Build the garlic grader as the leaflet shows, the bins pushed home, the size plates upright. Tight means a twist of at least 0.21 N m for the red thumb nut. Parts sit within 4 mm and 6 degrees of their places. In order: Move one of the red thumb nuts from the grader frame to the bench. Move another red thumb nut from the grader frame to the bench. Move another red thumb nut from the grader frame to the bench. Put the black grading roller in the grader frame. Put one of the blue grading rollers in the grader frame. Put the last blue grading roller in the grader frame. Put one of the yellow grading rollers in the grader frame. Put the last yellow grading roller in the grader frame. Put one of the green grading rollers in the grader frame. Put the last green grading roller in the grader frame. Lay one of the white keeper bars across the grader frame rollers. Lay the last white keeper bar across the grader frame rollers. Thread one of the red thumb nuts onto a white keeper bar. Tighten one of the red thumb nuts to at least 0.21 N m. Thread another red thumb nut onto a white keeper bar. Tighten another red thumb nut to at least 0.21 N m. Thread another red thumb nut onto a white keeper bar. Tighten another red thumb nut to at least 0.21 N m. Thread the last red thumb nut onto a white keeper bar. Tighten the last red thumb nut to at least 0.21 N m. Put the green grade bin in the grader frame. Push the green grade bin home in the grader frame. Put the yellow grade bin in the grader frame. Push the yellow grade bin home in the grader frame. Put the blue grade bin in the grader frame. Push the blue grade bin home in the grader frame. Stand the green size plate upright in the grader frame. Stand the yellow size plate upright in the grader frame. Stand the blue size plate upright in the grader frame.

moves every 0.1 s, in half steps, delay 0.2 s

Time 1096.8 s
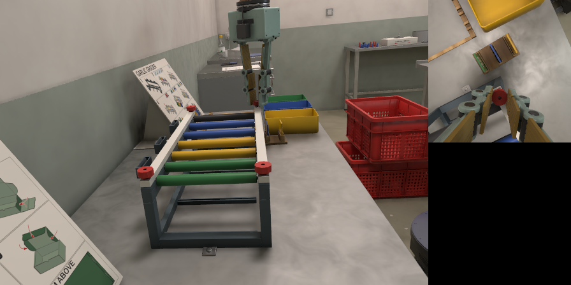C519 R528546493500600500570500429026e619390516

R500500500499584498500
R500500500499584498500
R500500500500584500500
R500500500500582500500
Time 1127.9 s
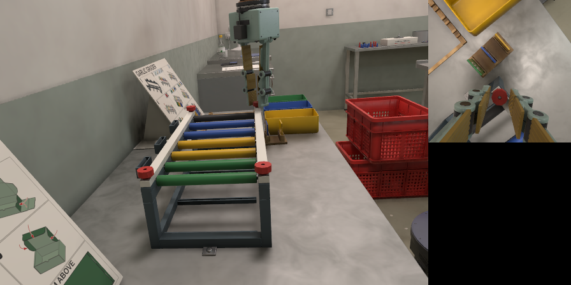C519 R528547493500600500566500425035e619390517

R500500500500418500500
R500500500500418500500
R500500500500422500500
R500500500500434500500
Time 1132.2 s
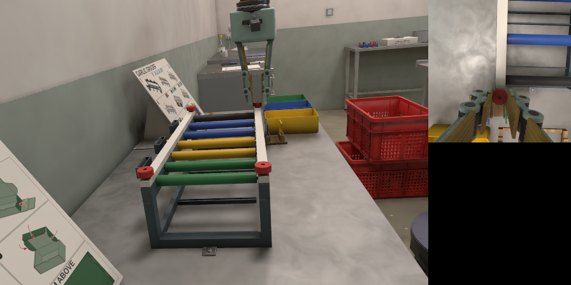C519 R528547493500600500404500529025e619390516

hold
R500500500500502500510
hold
hold
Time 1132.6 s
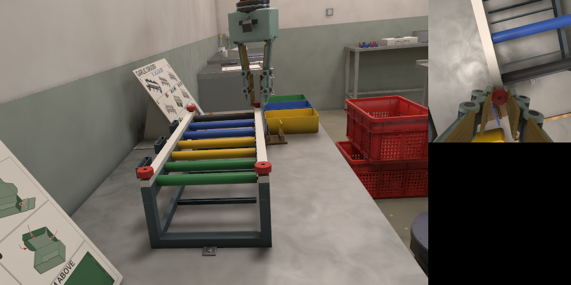C519 R528547493500600500411500546026e619390516

hold
hold
R500486500
R500464500
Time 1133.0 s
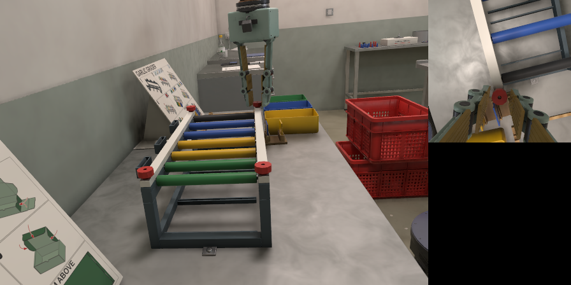C519 R528547493500600500412500547036e619390516

R511454519
R530464550500496500497
R545482579500492500500
R553496590499490498500
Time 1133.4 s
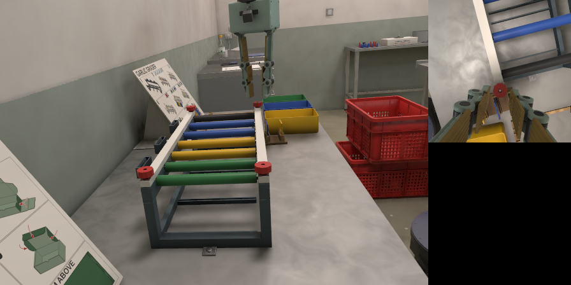C519 R530540496500600500412500547036e621386518

R555506593499490498500
R556510595501490497500
R556510595502490499500
R553510594502490499500
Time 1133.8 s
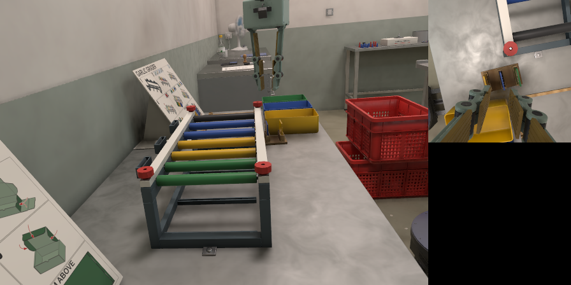C519 R541540515499600499409499540033e627376528

R554512596502490496500
R554512596502490496496
R556514595502490496500
R556512595503490498495
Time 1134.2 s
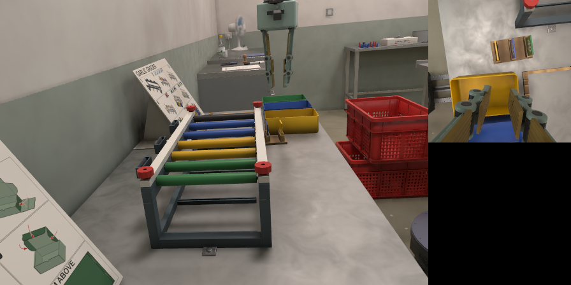C519 R553542535499600499406499533033e631369540

R555514593503490498500
R555514593503490498500
R556516595503492498500
R554516596503492498500
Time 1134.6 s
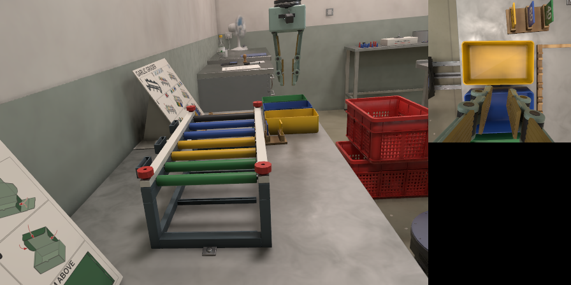C519 R565545555499600499403499526028e634365553

R553518594502490496497
R553520594501490497500
R555524593502490499500
R555526593503490498500
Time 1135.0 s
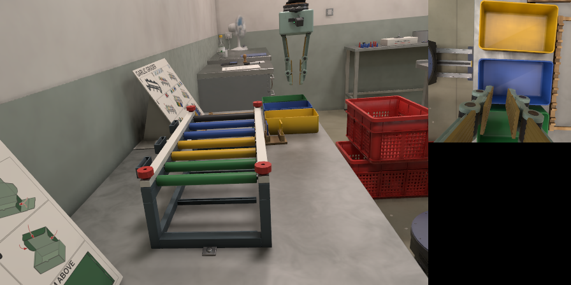C519 R576549575499600499402500519025e637363566

R548530583503492498500
R540532572503494498500
R529532553504494499500
R519532531
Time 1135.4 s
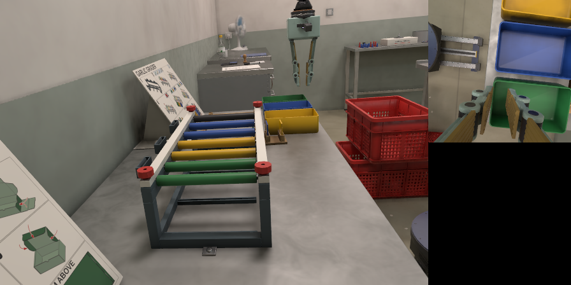C519 R587555594499600498401499513025e639364580

R509524513
hold
R500500500502500499500
hold
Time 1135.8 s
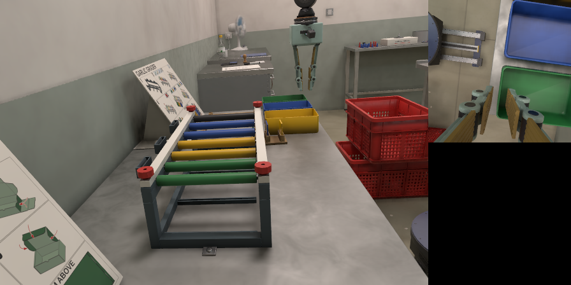C519 R591560600499600499401499511025e637368586

hold
R498502501
R498518501
R498534504
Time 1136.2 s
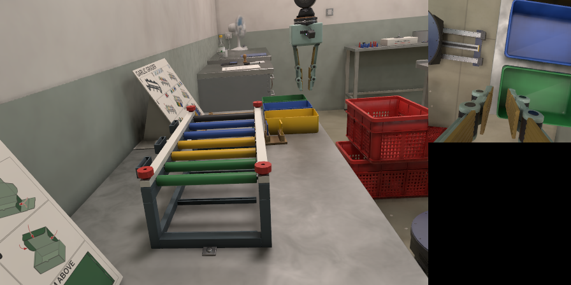C519 R591560600500600500401500511025e637368586

R499544503
R500542500
R500538500
R500530500
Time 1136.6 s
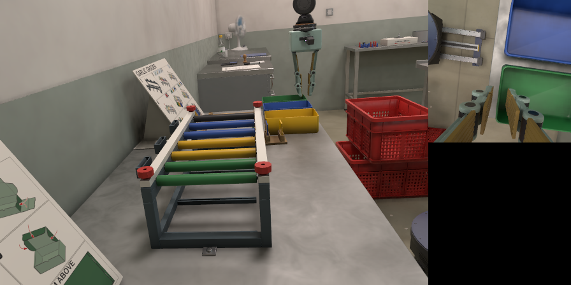C519 R591567601500600500401500511025e633372587

R500518500
R500508500
R500504500
hold
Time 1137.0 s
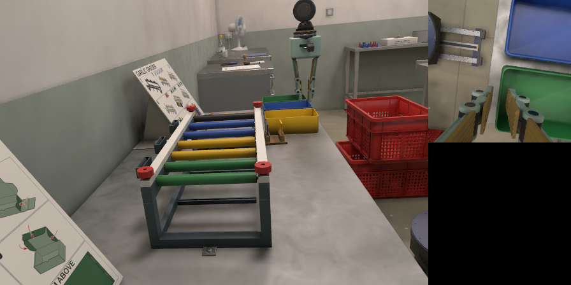C519 R590573601500600500401500511025e630377589

R500500500500500500475
R500500500
hold
hold
